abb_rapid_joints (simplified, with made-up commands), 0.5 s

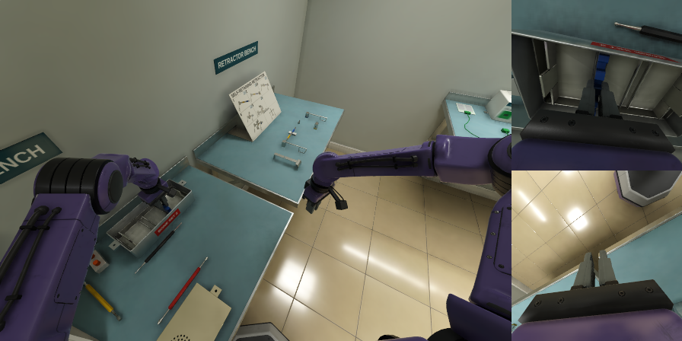R joints 126 38 31 105 -50 -61 28, 492 -245 952, 0 0 -100, -54 84 0, 14. L joints 107 1 -14 64 29 -49 52, 609 339 870, 4 5 -100, -83 56 0, 13. Torso joints 820. Base. Camera 131 -7 1537, 69 -6 -72, -9 -100 0
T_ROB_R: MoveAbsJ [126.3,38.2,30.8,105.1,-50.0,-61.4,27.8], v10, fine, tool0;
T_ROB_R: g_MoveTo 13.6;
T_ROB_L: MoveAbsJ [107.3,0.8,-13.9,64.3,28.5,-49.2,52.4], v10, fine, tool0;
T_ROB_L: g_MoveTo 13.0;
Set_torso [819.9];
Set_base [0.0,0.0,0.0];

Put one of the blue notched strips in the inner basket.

T_ROB_R: MoveAbsJ [126.4,38.2,30.7,105.2,-50.1,-61.4,27.7], v10, fine, tool0;
T_ROB_L: MoveAbsJ [102.6,3.9,-12.0,57.7,29.9,-53.8,52.5], v60, fine, tool0;
T_ROB_L: g_MoveTo 0.0;
